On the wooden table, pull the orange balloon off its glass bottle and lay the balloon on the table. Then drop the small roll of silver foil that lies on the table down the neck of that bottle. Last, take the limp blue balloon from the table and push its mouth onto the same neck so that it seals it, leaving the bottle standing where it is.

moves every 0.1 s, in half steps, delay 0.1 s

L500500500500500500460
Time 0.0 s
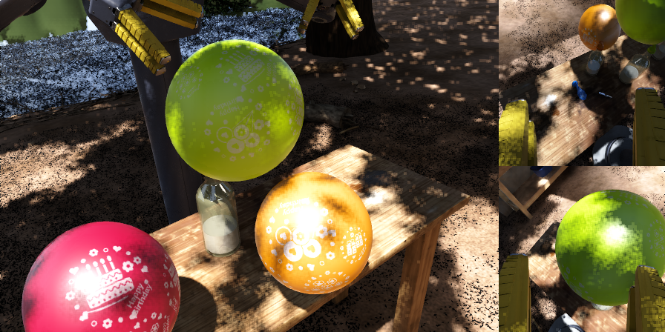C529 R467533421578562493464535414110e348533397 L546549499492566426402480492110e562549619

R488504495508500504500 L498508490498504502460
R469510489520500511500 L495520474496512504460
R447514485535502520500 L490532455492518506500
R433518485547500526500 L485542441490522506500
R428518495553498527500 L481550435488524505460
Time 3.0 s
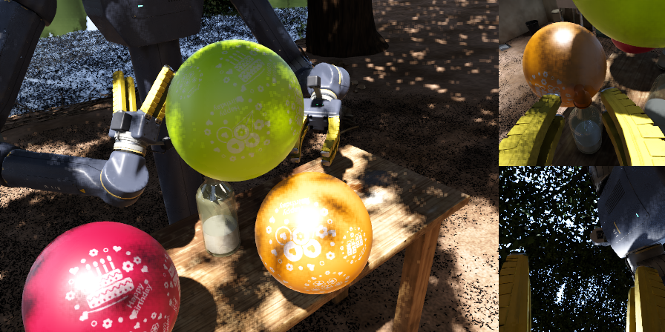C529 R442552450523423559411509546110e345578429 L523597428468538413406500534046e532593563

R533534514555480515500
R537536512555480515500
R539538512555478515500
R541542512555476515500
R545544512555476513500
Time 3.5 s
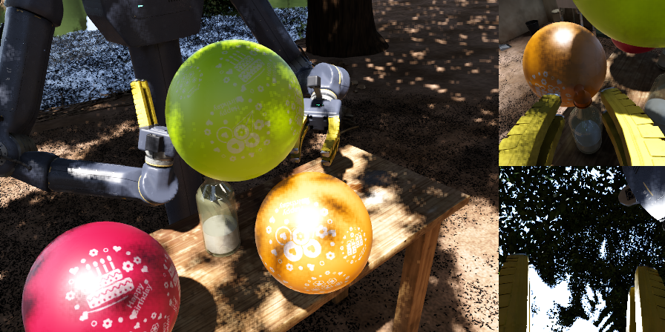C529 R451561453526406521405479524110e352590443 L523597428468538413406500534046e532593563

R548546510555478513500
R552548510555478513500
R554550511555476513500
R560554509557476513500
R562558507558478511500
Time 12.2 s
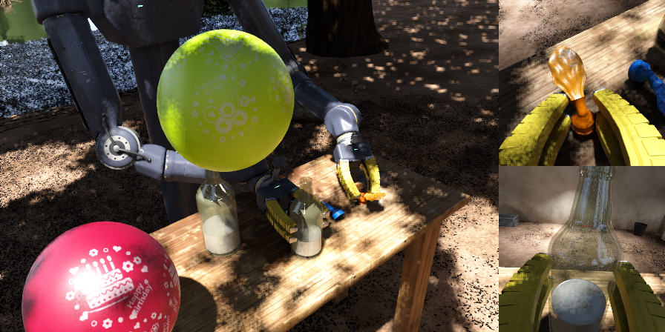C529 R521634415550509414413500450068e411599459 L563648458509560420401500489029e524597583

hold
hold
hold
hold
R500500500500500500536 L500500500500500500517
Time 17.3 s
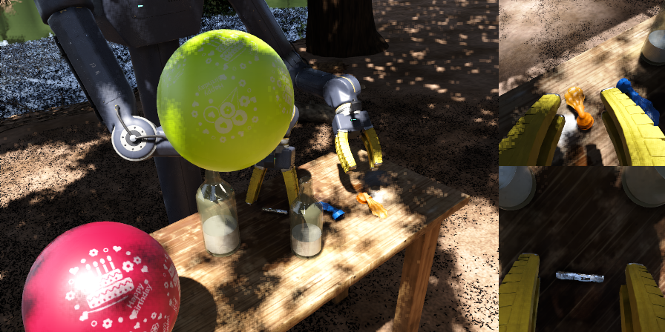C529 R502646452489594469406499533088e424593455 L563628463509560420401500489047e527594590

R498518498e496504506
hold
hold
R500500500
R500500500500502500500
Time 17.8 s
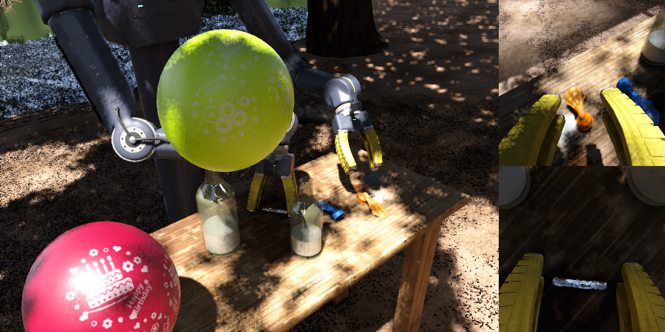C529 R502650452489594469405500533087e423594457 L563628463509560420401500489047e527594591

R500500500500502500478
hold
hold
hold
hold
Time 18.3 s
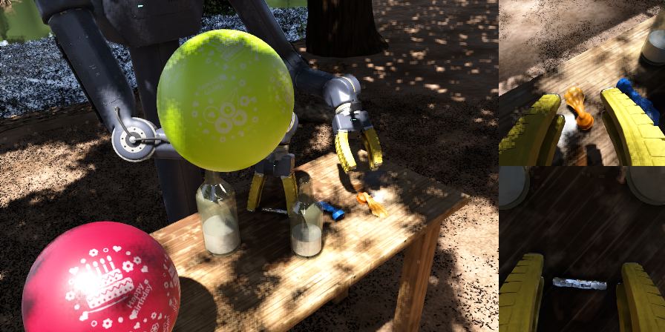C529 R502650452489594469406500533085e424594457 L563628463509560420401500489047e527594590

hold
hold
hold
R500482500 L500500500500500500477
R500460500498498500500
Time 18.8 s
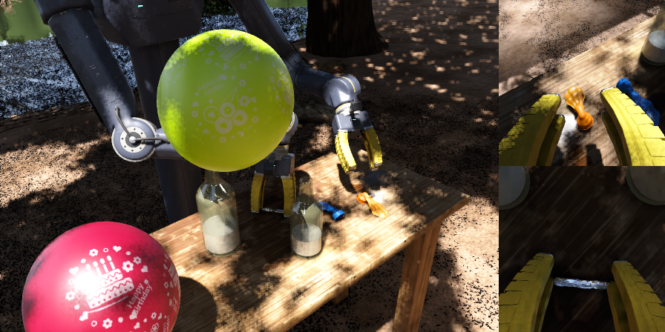C529 R502650452489594469406500533067e424594457 L563628463509560420401500489047e527594590

R506436496494492498500
R510430498488484497500e515468447
R518438497476472497500e516468451
R522458495468462495500e512476467
R526472493464456494500e507486478
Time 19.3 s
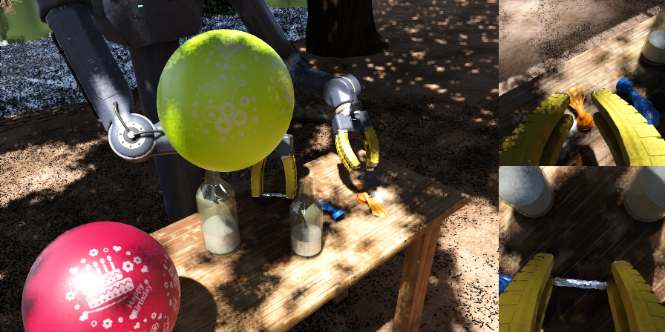C529 R504636451495591459403505522067e426588447 L563628463509560420401500489025e527594591

R528474491462456494500
R528474491460456496500
R526476493460456496500
R526478491460458498500e495490480
R524478493460458498500e495488478 L498498500
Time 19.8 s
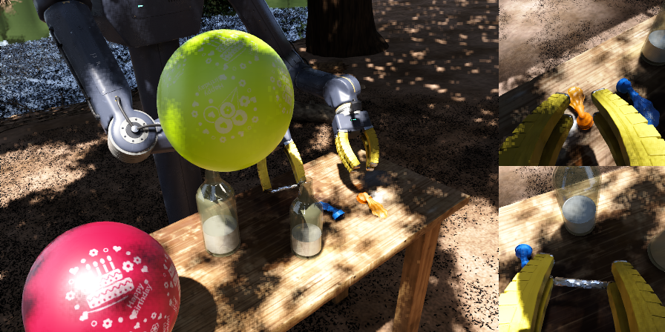C529 R511629449520572434402510481067e426585443 L563628463509560420401500489025e527594590

R524478493460456498500e491488476 L494490498504506506500
R520480493460456500500e487490475 L484478493505512512500
R518480491460458502500e487488471 L478460493505522516500
R518480493460458504500e487484469 L466446492501530514500
R516480495458460506500e488482467 L462438496500534510500
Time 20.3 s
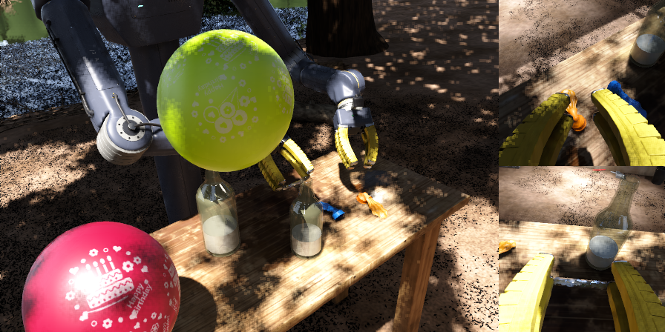C529 R517623447550544425419494442067e423581435 L559622462496562422400492499025e536589590

R514480495458460506500e488480465 L458438496498536508500
R512480495458462508500e490476465 L456438498494536504500
R512480495455462510500e490474463 L454442496492538502500
R508478496453464510500e492472464 L448446494490538502500
R508478496453466510500 L446450489490538502500
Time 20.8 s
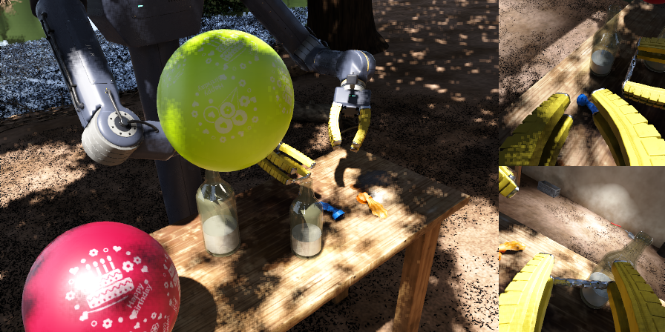C529 R521618446572521434444462426067e421576426 L548607461470559425405489530025e547581588

R506476496453468510500 L443458483492536502500
R506476500451470510500 L441470477494532502500
R506474500449472510500e498466466 L441488467498526502500
R504474500451474510500e502464468 L448504462500518502500
R504476500460478508500 L462514462500510500500
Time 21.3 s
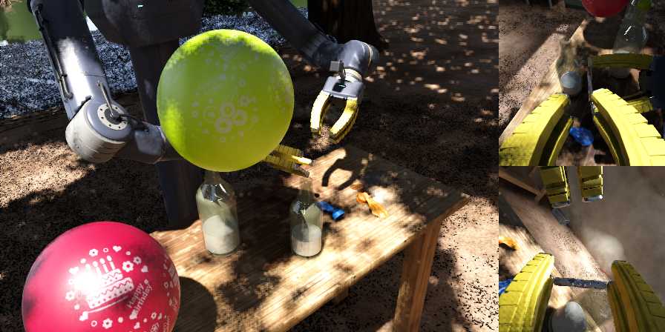C529 R522612446586504449465431437067e420570420 L534600456451555432416491553025e551579581

R502482500470484505500 L473518473
R500490500484492501500 L487512485
hold
hold
R502500500500500500500
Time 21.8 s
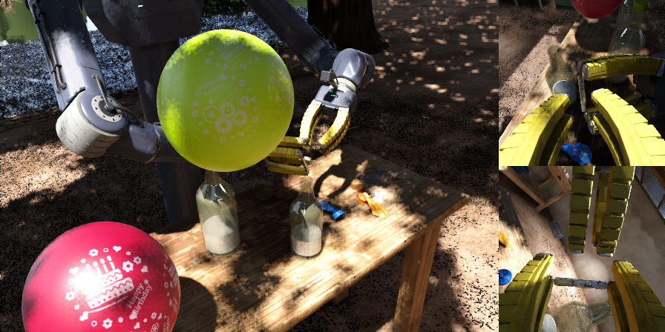C529 R522608446591497459475417451067e419565415 L528602450448555434418491557025e549581574

L500502498
L494508492
L485514481
L477520473
L475524471e477520471
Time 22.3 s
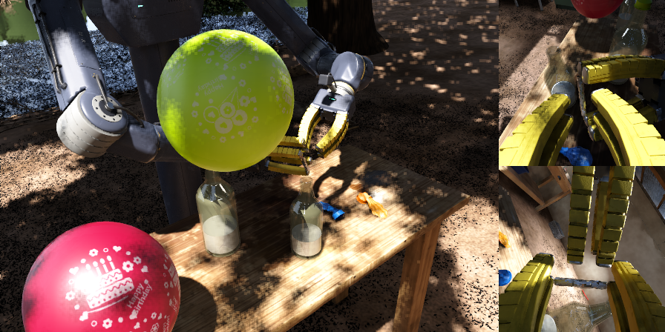C529 R523608446591497459475417451067e420565415 L526604447448555434418491557025e548582572

L477524473
L481520477
L487514481
L491510488
L494504492
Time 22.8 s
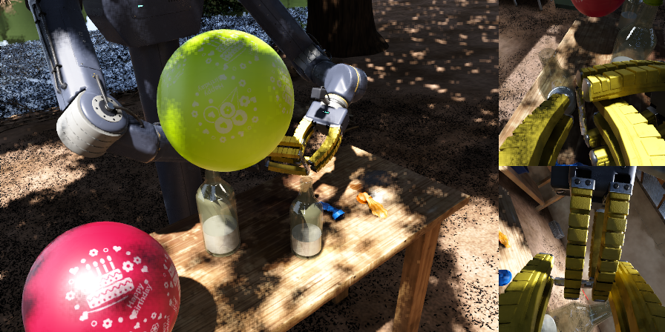C529 R523608446591497459475417451067e420565415 L522609441448555434418491557025e544585566

L498502498
hold
hold
L500500500
L500500500500500500484
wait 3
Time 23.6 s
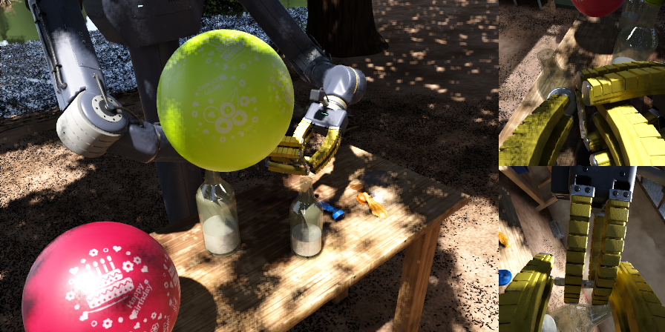C529 R523608446591497459475417451067e420565415 L521610441448555434418491557023e543586565

hold
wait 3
R500500500500500500515
hold
hold
hold
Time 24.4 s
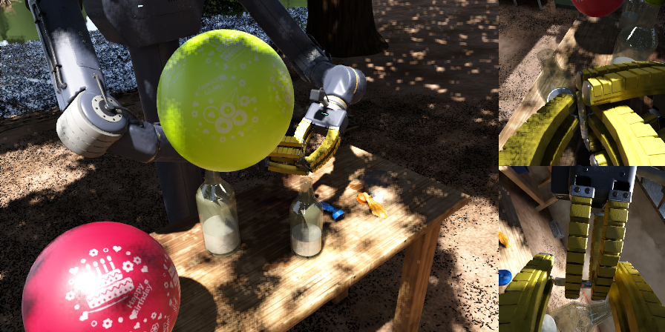C529 R523608446591497459475417451068e420565415 L521610441448555434418491557010e543586565

hold
hold
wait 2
R488504501 L502498502
R466510500 L504496506
R458514504502496506500 L510488508502508500500
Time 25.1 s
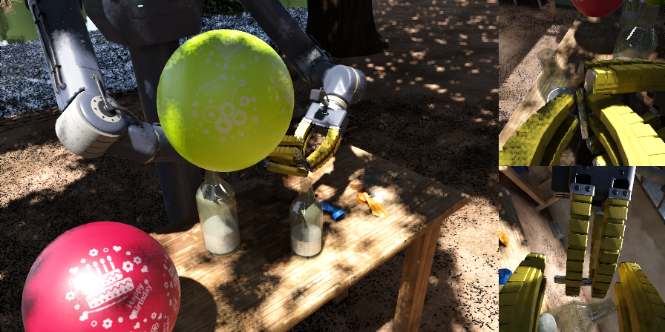C529 R521609446591497459475417450082e419565415 L521610441448555434418491557010e543586565

R467514510505488516500e483474473 L514476507504522502500
R465512516509482526500e486450457 L518458497502536506500
R443514521510476535500e456448448 L515446483495544512500
R427514521510476533500e436458451 L506434466487544519500
R431512517509480524500e434472465 L498430452479538525500
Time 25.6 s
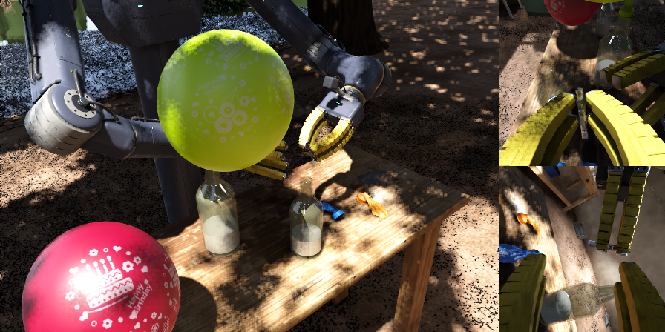C529 R507613450594520473502418443082e408557405 L525599439427548451439488578010e553575553

R453508510505488514500e451486480 L491430442471532529500
R478504505 L485436431467526530500
R494500502 L476454425469520531500
L468482420471514529500
L469510434479508521500
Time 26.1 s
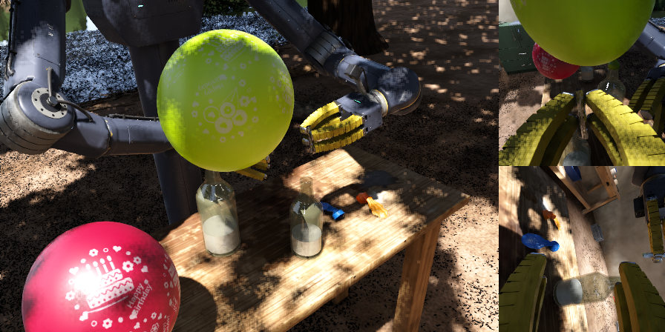C529 R500614451594527479510420441082e401555403 L521586424410518460459496591010e550570532

L480532461489504512500
L493534486
L498520496
hold
L500502502500498498500
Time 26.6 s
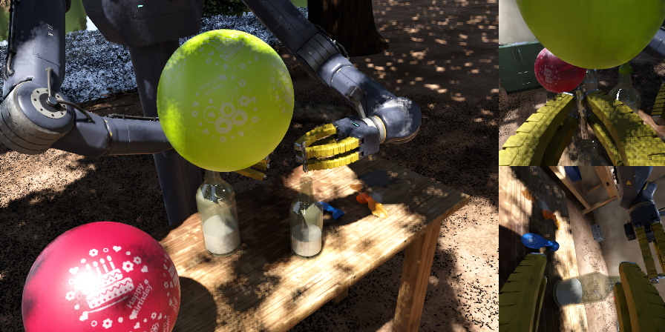C529 R500614451594527479510420441082e401555403 L517591416408508462462500592010e542569518

hold
L500500500
hold
hold
L500508502
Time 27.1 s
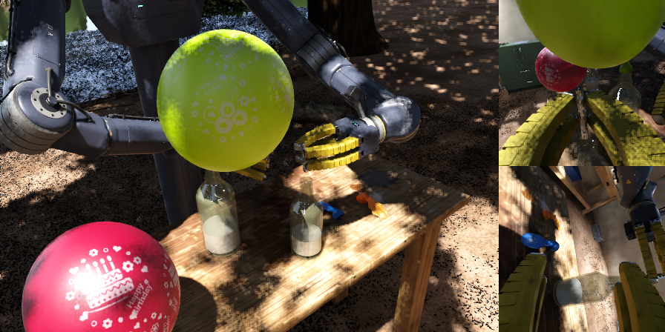C529 R500614451594527479510420441082e401555403 L518591416408509461461500592010e543569519

L502514502
L502520502
L502522502
L500524502
L500522500
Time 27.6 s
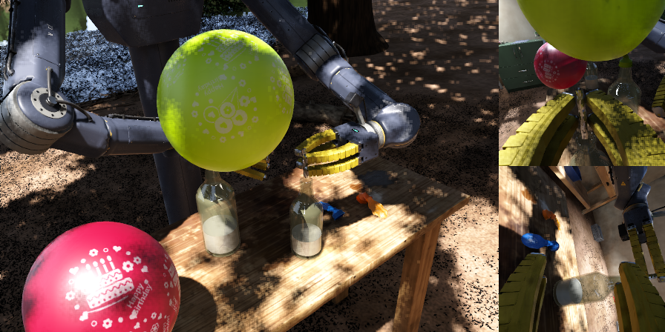C529 R500614451594527479510420441082e401555403 L518595417408509461461500592010e542569518

L500518500
L500514500
hold
hold
hold
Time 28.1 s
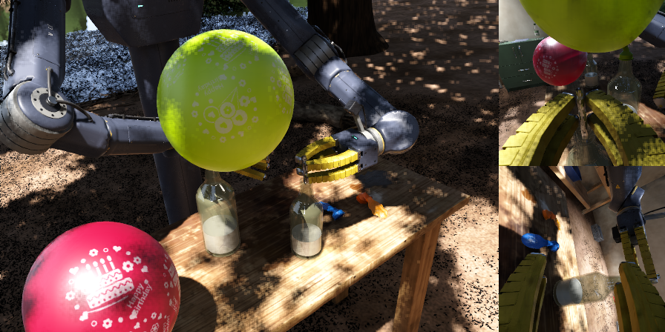C529 R500614451594527479510420441082e401555403 L518599417408509461461500592010e541569517

hold
L500500500500500500536
hold
hold
hold
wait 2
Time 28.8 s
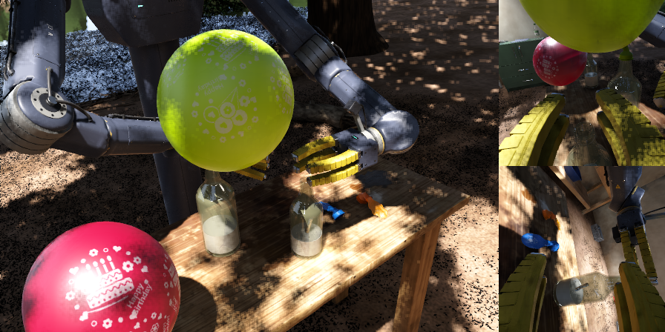C529 R500614451594527479510420441082e401555403 L518599417408509461461500592042e541569517

hold
hold
hold
hold
hold
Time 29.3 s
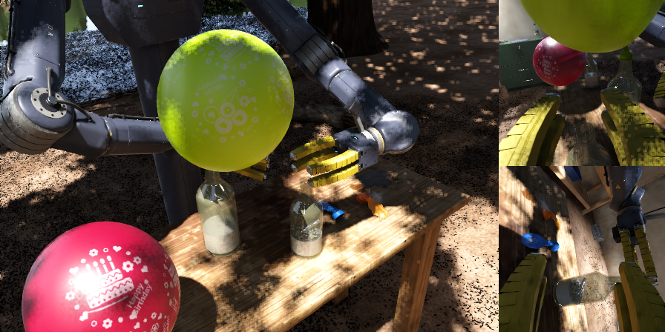C529 R500614451594527479510420441082e401555403 L518599417408509461461500592046e541569517

hold
L510494504502500494500
L526484511507500484500
L545476518511502473500
L555476523516502461500
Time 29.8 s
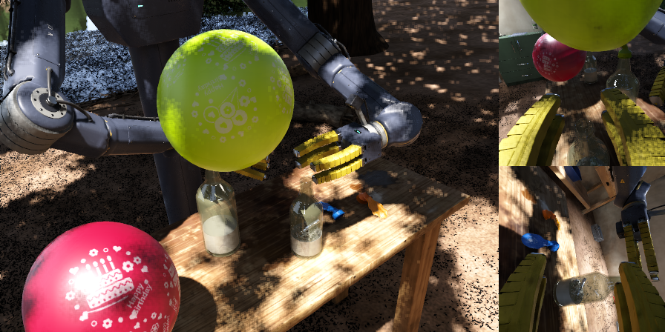C529 R500614451594527479510420441082e401555403 L522596419410520462461500592046e546567520

L553486523520504453500e557456527
L541502522522506449500
L529518517525506447500
L525526517525506447500
L525530519523506447500
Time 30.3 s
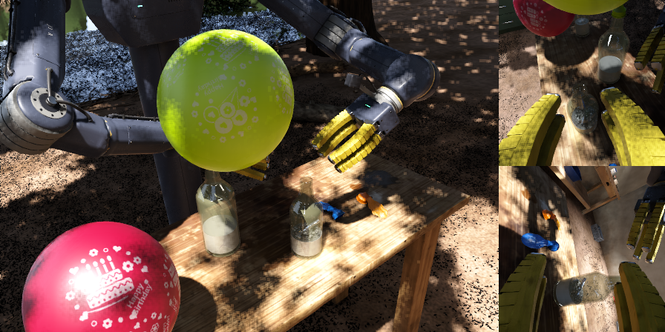C529 R500614451594527479510420441082e401555403 L532597423424559472464499593046e556558524

L525534519521506447500
L525534519517508445500
L525536517511512444500
L523538517505518446500e508478492
L521538515500524448500
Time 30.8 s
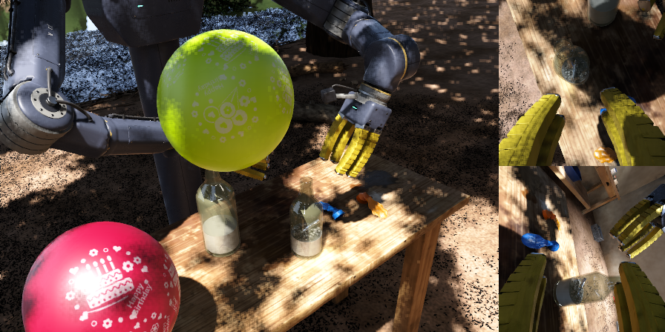C529 R500614451594527479510420441082e401555403 L538606428459590486471501596046e562547523

L520534511496530452500
L518532509494536458500
L516532509494542462500
L512530507492546466500
L510528506491550470500
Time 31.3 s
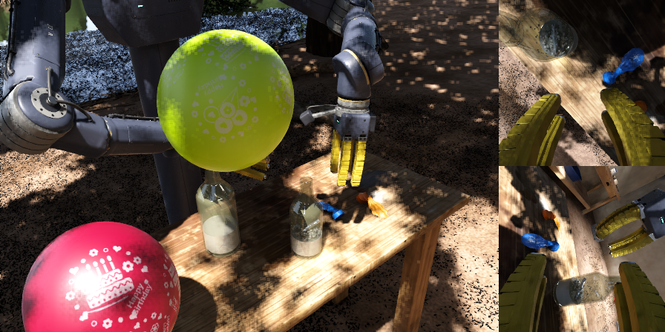C529 R500614451594527479510420441082e401555403 L543614431494599489504512599046e564544521

L508528506493550474500
L506524506495552478500e504500506
L504524506497552480500
L504524510497554482500
L504524508497554482500
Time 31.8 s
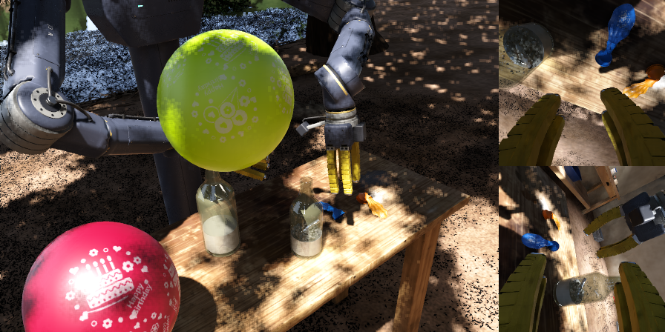C529 R500614451594527479510420441082e401555403 L544621433508598483550511586046e565543523

L501534514497552484500
L497550520497548486500
L497560524498536490500
L497556522
L497540516
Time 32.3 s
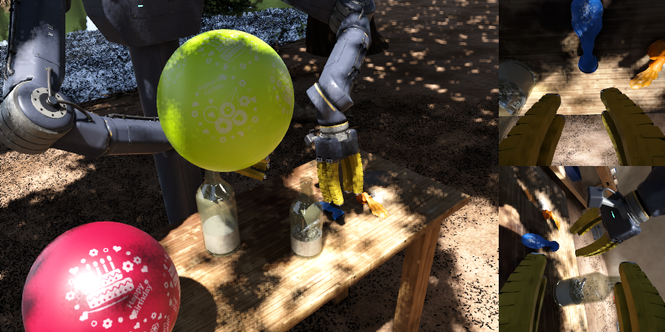C529 R500614451594527479510420441082e401555403 L544634437512596477580504559046e565546527

L500520510500500500500
hold
L500500500
hold
L500508502
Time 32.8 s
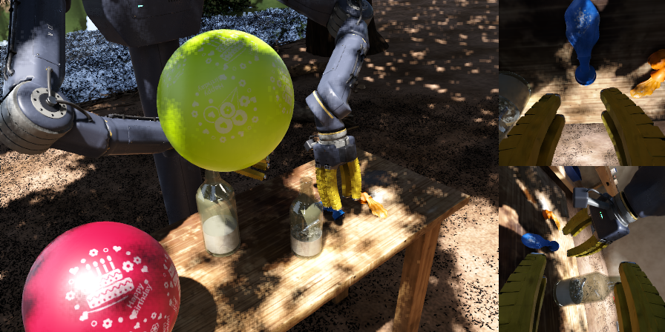C529 R500614451594527479510420441082e401555403 L544636439512596477581504559046e565547528

L502518506e494518508
L504532508
L504540508
L504540504
L502538502
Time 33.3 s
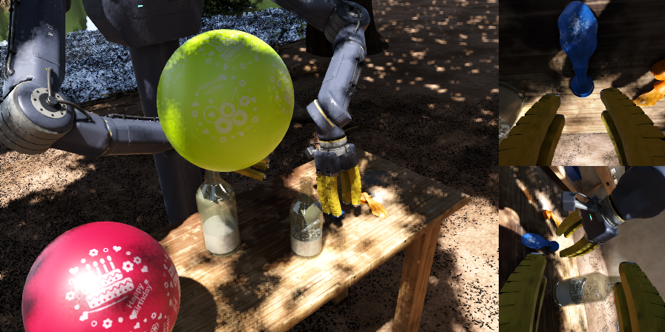C529 R500614451594527479510420441082e401555403 L545643440512597477580504559046e563551529

L502530498
L500524498
L500514500
hold
hold
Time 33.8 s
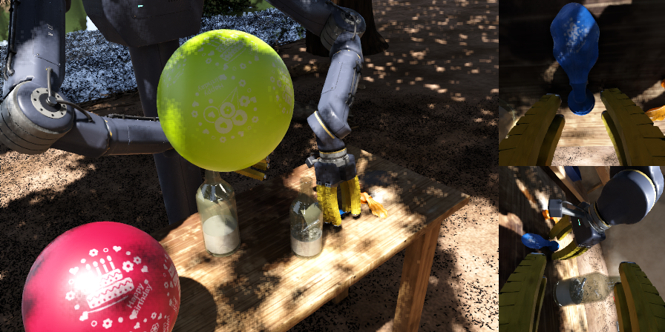C529 R500614451594527479510420441082e401555403 L545649440512597477581504559046e561555528

L502500500
hold
L500500500500500500460
L500500500500500500460
L500500500500500500460
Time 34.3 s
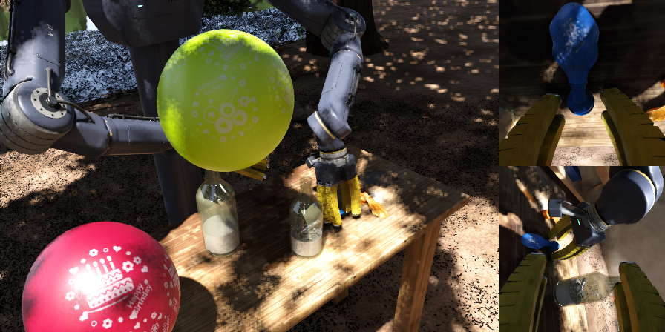C529 R500614451594527479510420441082e401555403 L545649440512597477581504559046e561555529

hold
L500500500500500500462
hold
hold
hold
